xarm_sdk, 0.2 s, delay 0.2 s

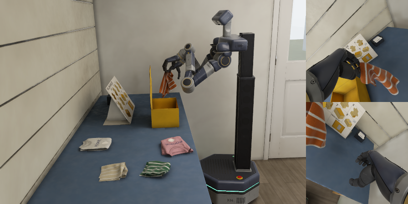R 448 -132 202, 5 1 -100, 99 14 5, 60, tips 15 9 124, 21 84 125, 4 84 125, -13 85 122, -28 86 110. L 479 104 306, 30 1 -95, -95 -3 -30, 1, tips 16 -42 122, 21 -58 125, 4 -57 124, -12 -54 121, -28 -56 109. Base. Camera 270 2323 728, 14 -95 -29, -99 -13 -4
right.set_servo_cartesian([447.9, -132.4, 201.9, 177.1, 0.1, 98.1])
right.set_gripper_position(528)
right.move_thumb(15.1, 9.4, 124.5)
right.move_index(21.0, 83.9, 125.4)
right.move_middle(3.8, 84.1, 125.4)
right.move_ring(-12.9, 84.6, 121.9)
right.move_little(-27.7, 86.5, 109.6)
left.set_servo_cartesian([479.1, 103.5, 306.0, -162.4, 0.0, -88.2])
left.set_gripper_position(7)
left.move_thumb(16.0, -41.7, 121.8)
left.move_index(21.4, -57.6, 124.5)
left.move_middle(3.8, -57.2, 124.4)
left.move_ring(-12.4, -53.7, 121.4)
left.move_little(-27.5, -55.7, 109.5)
base.move(0.0, 0.0, 0.0)

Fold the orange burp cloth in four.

right.set_servo_cartesian([447.9, -132.5, 201.9, 177.1, 0.1, 98.1])
right.set_gripper_position(532)
right.move_index(21.0, 83.7, 125.4)
right.move_middle(3.9, 83.9, 125.5)
right.move_ring(-12.9, 84.4, 121.9)
right.move_little(-27.6, 85.9, 109.6)
left.set_servo_cartesian([479.1, 103.5, 306.1, -162.4, 0.1, -88.2])
left.set_gripper_position(0)
left.move_thumb(16.2, -46.4, 120.3)
left.move_index(21.0, -52.7, 122.7)
left.move_middle(4.0, -55.7, 123.5)
left.move_ring(-12.4, -54.0, 121.5)
left.move_little(-27.5, -56.1, 109.5)
base.move(0.0, -0.1, 0.0)
